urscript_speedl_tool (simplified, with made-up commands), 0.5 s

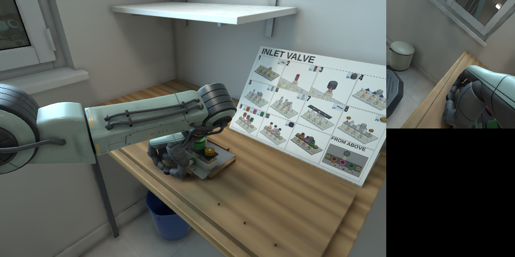R -75 430 489, -2 100 2, -78 -3 62, 9, tips 22 36 129, 24 74 131, 8 53 79, -13 49 71. Base. Camera 448, -1 52 86, 100 2 0

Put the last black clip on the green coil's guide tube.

speedl(in_tool([-0.003, 0.002, -0.050, 0.00, 0.00, 0.03]), a=5)
rq_move(255)
set_thumb([0.000, 0.000, 0.000])
set_index([0.000, 0.000, 0.000])
set_middle([0.000, 0.001, -0.002])
set_ring([0.000, 0.002, -0.003])
set_base([0.000, 0.000, 0.000])
